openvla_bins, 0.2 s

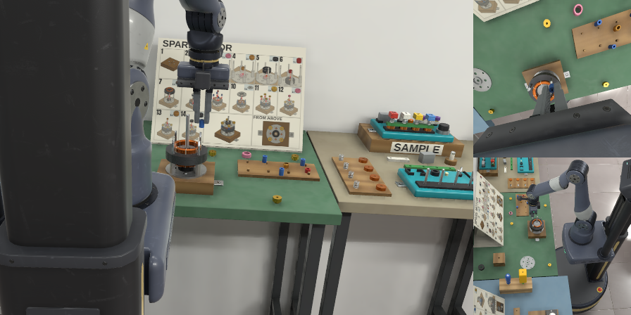R -78 -91 1089, -7 92 39, 100 5 4, 11. Base. Camera 491, 7 -92 -38

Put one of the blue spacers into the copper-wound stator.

127 130 128 128 128 128 0 128 128 128
